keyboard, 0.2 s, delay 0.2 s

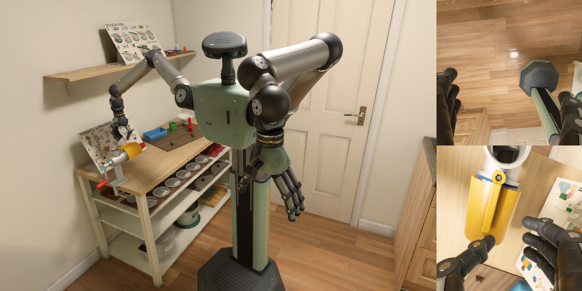R -620 639 1554, -4 100 8, -99 -5 13, 34, tips 0 -27 145, 23 25 146, 0 25 146, -23 26 146. L 101 397 540, 0 100 0, -77 0 64, 126, tips 0 76 145, 23 -74 147, 0 -74 147, -23 -74 147. Base. Camera 886, -2 42 91, 100 5 0

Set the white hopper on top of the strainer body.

R> a3 f13 w26 i2 q12 x1
